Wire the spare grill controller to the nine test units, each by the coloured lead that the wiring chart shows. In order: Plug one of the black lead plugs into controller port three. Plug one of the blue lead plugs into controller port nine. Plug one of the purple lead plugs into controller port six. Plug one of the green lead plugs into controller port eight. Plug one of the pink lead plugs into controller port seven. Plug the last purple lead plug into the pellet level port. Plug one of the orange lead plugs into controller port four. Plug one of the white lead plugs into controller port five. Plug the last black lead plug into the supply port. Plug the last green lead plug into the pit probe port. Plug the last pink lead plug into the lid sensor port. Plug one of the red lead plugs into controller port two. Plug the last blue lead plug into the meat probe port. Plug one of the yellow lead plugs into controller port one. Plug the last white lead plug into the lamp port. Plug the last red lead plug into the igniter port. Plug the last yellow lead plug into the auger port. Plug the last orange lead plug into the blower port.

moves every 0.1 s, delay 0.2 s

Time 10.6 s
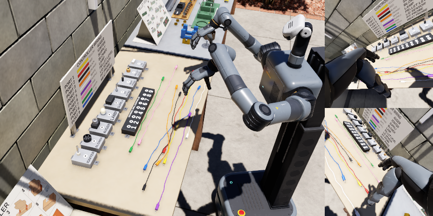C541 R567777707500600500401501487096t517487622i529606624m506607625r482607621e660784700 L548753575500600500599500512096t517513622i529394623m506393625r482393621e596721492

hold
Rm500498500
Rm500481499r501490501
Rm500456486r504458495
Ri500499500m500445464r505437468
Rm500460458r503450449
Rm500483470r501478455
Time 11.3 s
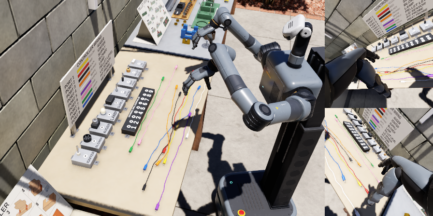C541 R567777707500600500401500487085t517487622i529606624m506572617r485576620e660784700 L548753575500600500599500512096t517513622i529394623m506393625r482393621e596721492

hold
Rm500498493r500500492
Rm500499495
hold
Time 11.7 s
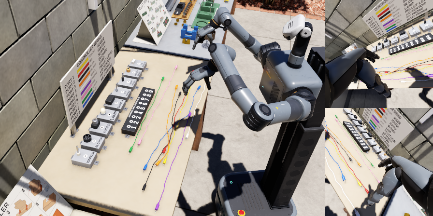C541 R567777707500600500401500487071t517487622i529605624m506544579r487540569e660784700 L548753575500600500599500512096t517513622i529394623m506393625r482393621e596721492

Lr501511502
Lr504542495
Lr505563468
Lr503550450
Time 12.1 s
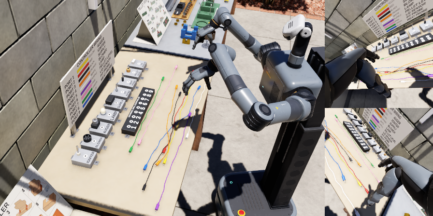C541 R567777707500600500401500487071t517487622i529605624m506543575r487540567e660784700 L548753575500600500599500512096t517513622i529394623m506393625r483401622e596721492

Lr501523457
hold
Lr500501493
Lr500499495
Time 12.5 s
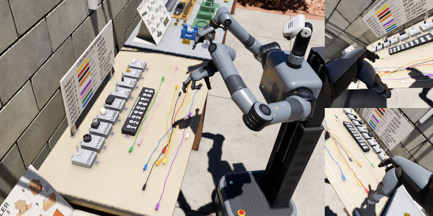C541 R567777707500600500401500487071t517487622i529605624m506543575r487540567e660784700 L548753575500600500599500512096t517513622i529394623m506393625r487461573e596721492

R500497500 L500497500
R500490500e500491500 L500490500e500491500
R500482500e500482500 L500482500e500482500
R501476500e500477500 L501476500e500477500
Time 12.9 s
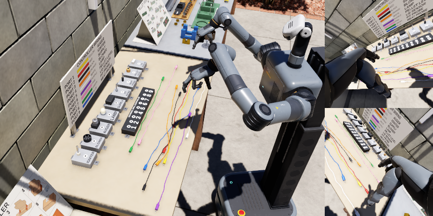C541 R567776707500600500401500487071t517487622i529605624m506543575r487540567e660784700 L548752575500600500599500512096t517513622i529394623m506393625r487460567e596720492

R501474499e499477501 L501474499e500476500
R500475499e499477501 L500475500e500477500
R500479500e500479500 L500480500e500479500
R500486501e503482498 L500486500e500482499
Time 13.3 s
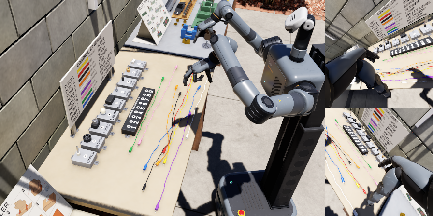C541 R567765707500600500401500487071t517487622i529605624m506543575r487540567e659775700 L548741575500600500599500512096t517513622i529394623m506393625r487460567e596711493

R500494500e503490498 Le500490499
L500499500
hold
hold
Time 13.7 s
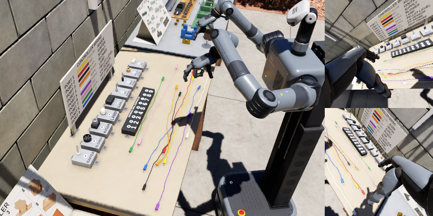C541 R567760707501600500401501487071t517487622i529605624m506543575r487540567e660767700 L548737575500600500599500512096t517513622i529394623m506393625r487460567e596704492

L500499500
B501500501
B509500510
B523501527
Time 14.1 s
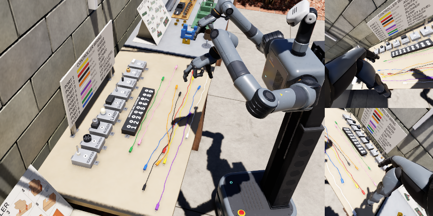C541 R567760707501600500401501487071t517487622i529605624m506543575r487540567e660767700 L548736575500600500599500512096t517513622i529394623m506393625r487460567e596704492

L496501498 B537502546
R491502496 L491504495 B548503558
R491501495 L492504494 B554503562
B554503560
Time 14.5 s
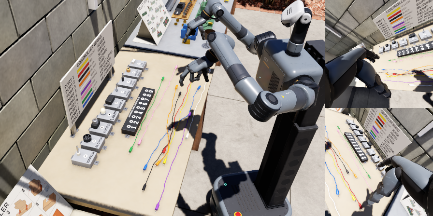C541 R546760695500600500403500477071t517487622i529605624m506543575r487540567e643767697 L540736562500600500598500522096t517513622i529394623m506393625r487460567e595704486

B547502553
B535501540
L506497503 B520501522
B506500505
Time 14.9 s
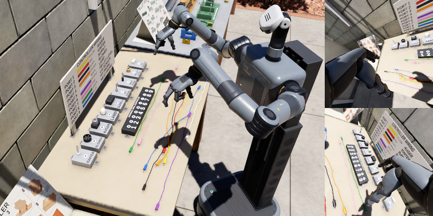C541 R505760665501600501408501460071t517487622i529605624m506543575r487540567e601767686 L522737533501600500592499538096t517513622i529394623m506393625r487460567e593704469

R506499505 L504497505 B499500489
B499500476
L501499503 B500500464
R498501500 B500500454
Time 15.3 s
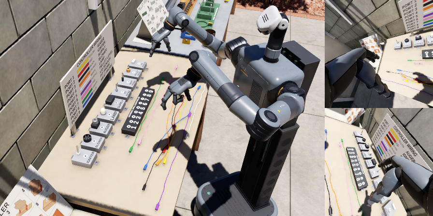C541 R504760664501600501408501460071t517487622i529605624m506543575r487540567e593767683 L521736532500600500592500539096t517513622i529394623m506393625r487460567e591704465

B500500446
L500500501 B500500438
R502499502 B500500431
B500500425
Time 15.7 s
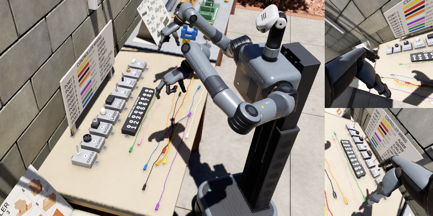C541 R517760682501600500404501473071t517487622i529605624m506543575r487540567e608767687 L515737549501600500597499525096t517513622i529394623m506393625r487460567e577704472

R501500501 B500500422
B500500421
B500500423
R501499499 B500500426
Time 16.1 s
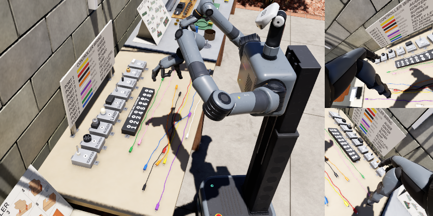C541 R541760704500600500400500493071t517487622i529605624m506543575r487540567e632767691 L513736574500600500600500506096t517513622i529394623m506393625r487460567e555704488

B500500431
B500500437
B500500446
R499500499 B500500456
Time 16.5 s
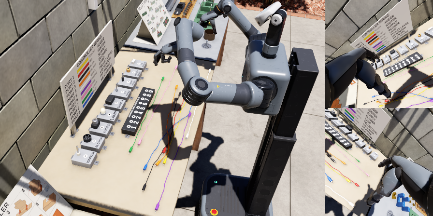C541 R575760723500600500402500518071t517487622i529605624m506543575r487540567e658767688 L515736604500600500598500481096t517513622i529394623m506393625r487460567e537704508

R498500499 B500500467
L499500498 B500500478
R499499499 B500500490
R498499499 L499500498
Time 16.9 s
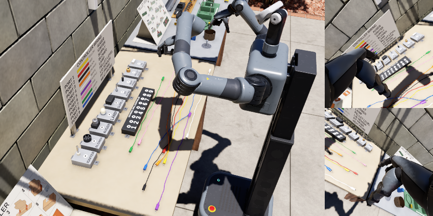C541 R593760730500600500405500530071t517487622i529605624m506543575r487540567e673767684 L520736619500600500595500469096t517513622i529394623m506393625r487460567e528704523

hold
hold
hold
R501500500
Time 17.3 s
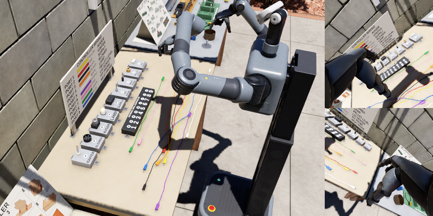C541 R594760730500600500405500531071t517487622i529605624m506543575r487540567e675767684 L520736619500600500595500468096t517513622i529394623m506393625r487460567e528704524

hold
hold
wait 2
L502501501501500499500
L506503505503501496500
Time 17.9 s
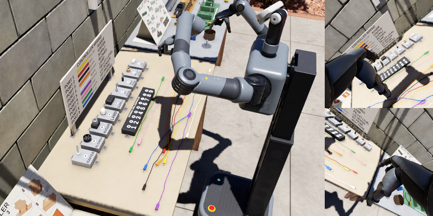C541 R594760730500600500405500531071t517487622i529605624m506543575r487540567e675767684 L520736619500600500595500468096t517513622i529394623m506393625r487460567e528704524

L511506508506502492500e499505498
L516507511509502488500e499506496
L522508514512501484500e499509495
L527506517515501480500e498514493
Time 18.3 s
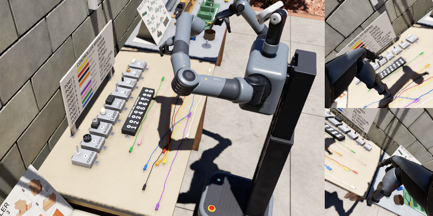C541 R594760730500600500405500531071t517487622i529605624m506543575r487540567e675767684 L522738622506600505594495467096t517513622i529394623m506393625r487460567e527705524

L531502519517500476500e498516492
L534497521520498471500e499516492
L535490521522496466500e499520489
L533480520523494462500e500520489
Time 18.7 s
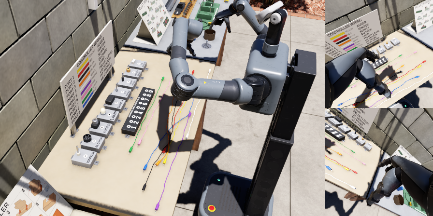C541 R594760730500600500405500531071t517487622i529605624m506543575r487540567e675767684 L535740630534591525590476463096t517513622i529394623m506393625r487460567e527710522

L527469519524491458500e501522489
L517460517524487453500e502525487
L503452514523484448500e503526485
L486449510523482445500e504527486
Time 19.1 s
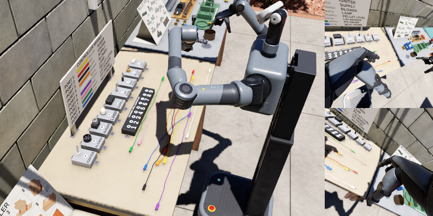C541 R594760730500600500405501531071t517487622i529605624m506543575r487540567e675767684 L550730640569547554571445457096t517513622i529394623m506393625r487460567e527719517

L466451504522479442500e506529484
L446455497520477439500e507527484
L431464490519476438500e508525484
L421478483518476438500e508524487
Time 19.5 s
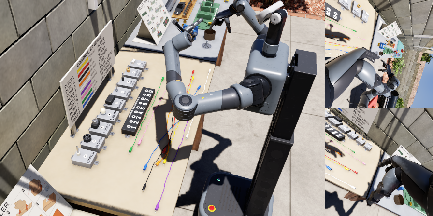C541 R594760730500600500405501531071t517487622i529605624m506543575r487540567e675767684 L544706645557469576528420447096t517513622i529394623m506393625r487460567e528729511

L416491476517475438500
L416508470516475438500
L422524465516475440500e509519489
L430538462514476442500e509518490
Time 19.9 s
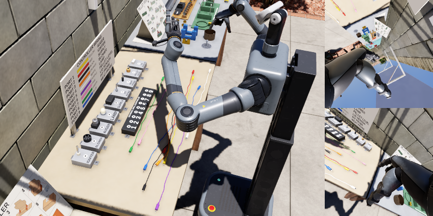C541 R594760730500600500405500531071t517487622i529605624m506543575r487540567e675767684 L509694638478430568480435427096t517513622i529394623m506393625r487460567e531738506

L441551461513476444500
L455558461511476448500
L469560463510477451500
L482557466509479455500
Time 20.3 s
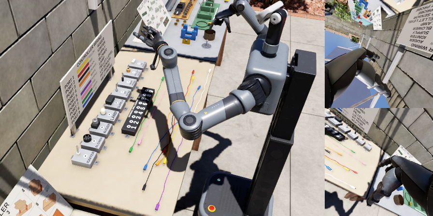C541 R594760730500600500405500531071t517487622i529605624m506543575r487540567e675767684 L476711621411470535471478407096t517513622i529394623m506393625r487460567e535745501

L494552469507480460500
L503547473505481464500
L508541476504483468500
L511535480503485473500
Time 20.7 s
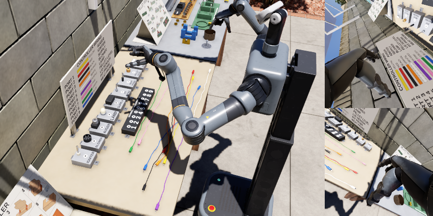C541 R594760730500600500405500531071t517487622i529605624m506543575r487540567e675767684 L468737605405532505496503400096t517513622i529394623m506393625r487460567e538749499

L512529483501487477500
L513523486500490481500
L512518489500492486500
L508512491500494490500
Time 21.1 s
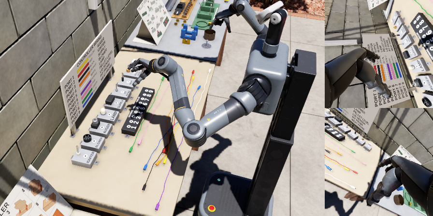C541 R594760730500600500405500531071t517487622i529605624m506543575r487540567e675767684 L473755595427568488521505402096t517513622i529394623m506393625r487460567e539751498

L505507495499496494500
L502503498
L501501500500500499500
hold
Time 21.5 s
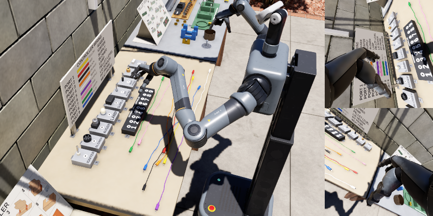C541 R594760730500600500405500531071t517487622i529605624m506543575r487540567e675767684 L477761591441578481530500405096t517513622i529394623m506393625r487460567e540752497

hold
R496505496t500504501i499491501 L500499500t500496501i500503501m500504500
R492511491500501500500t500509502i499486502 L500499501t500491502i499509501m500509500
R485520484500502500500t500510501i499485497 L501500501t500490501i499511501m500512500
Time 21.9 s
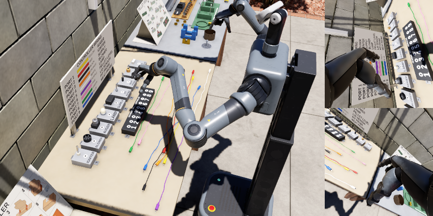C541 R594760730500600500405500531071t517487622i529605624m506543575r487540567e675767684 L478761591442579481530500405096t517513622i529394623m506393625r487460567e540752497

R479528479500503500500t500512500i499487492 L501500501t500488501i499512500m500512500
R476533475500504501500t500511495i499488486 Lt500488500i499511500m500512500
R475534474500504501500t500512489i499489488 L500500500t500489500i499511500m500512500
R475534473500503501500t500512485i499490493 Lt500489500i499511500m500512500
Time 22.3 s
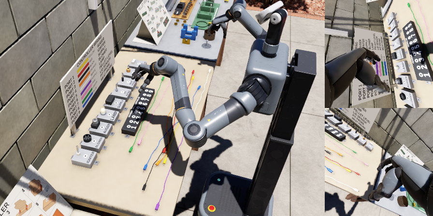C541 R588768724501600500406501533049t517499624i527586621m506543575r487540567e676770680 L478761591441579481530500405079t517501624i528407625m506406625r487460567e540752498

R475534474500503501500t500511489i499490498 Lt500488500i499511500m500512500
R475534474500504500500t500510494i499494499 Lt500490500i499512500m500512500
R474535474500504500500t500510498i499494499 Lt500491500i499512500m500512500
R474535474500504501500t500509500i500498500 Lt500491500i499506500m500505500
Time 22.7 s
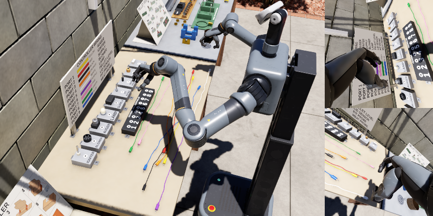C541 R577784712500600500408500538026t517515609i526572610m506543575r487540567e676775675 L478761591441579481530500405050t517487624i526421625m506421625r487460567e540752498

R474534473500504501500t501501499i500496498m500500499r500500499 Lt500501500m500501500
R473530472500504501500t500497500i500498500m500501500r500501500 Lt500494499i500505499m500504499r500500499
R472527471500504501500t500501500r500500501 Lt500498500i500501500m500502500r500499500
R469524469500504501500m500500501r500500501 Lt500495499i500503499m500502499r500499500
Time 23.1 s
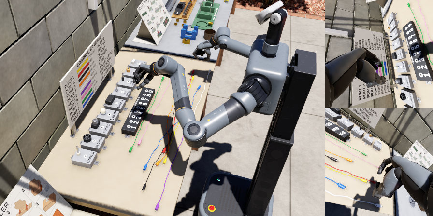C541 R566799700500600500410500544014t517525608i526566609m506543575r487540567e673779672 L478761591441579481530500405031t517478624i526431625m506430625r487460567e540752498

R468521467500504501500t500504500 Lt501487497i500506498m500506498r500500498
R468519467500505500500t500503499i500496499m500500499r500500499 Lt500499500i500499500m500499500r500501500
R468519467500505500500t501508497i499491496m500500497r500500497 Lm500498501
R469520468499505501500t500501500i500499500m500500499r500500499 L500500500
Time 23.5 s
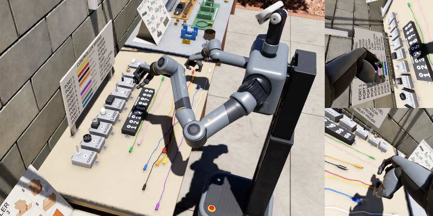C541 R553810686499600501413499549012t517526608i526565609m506544575r487540567e663786670 L478761591441579481530500405020t517472623i525436624m506434623r487459566e540752498

R472522471499505501500i500504502m500500501r500500501
R480524479500504500500
R488525487500503500500
R495521494
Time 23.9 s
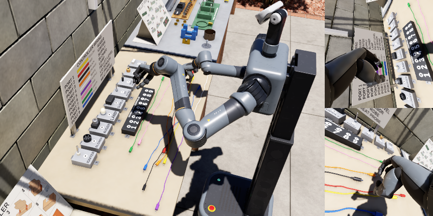C541 R540818672498600501417498556008t518529607i525562608m506544574r487540566e649793665 L478761591441579481530500405024t517474623i525433624m506433624r487460566e540752498

R499515499500501501500
R501508500
hold
hold
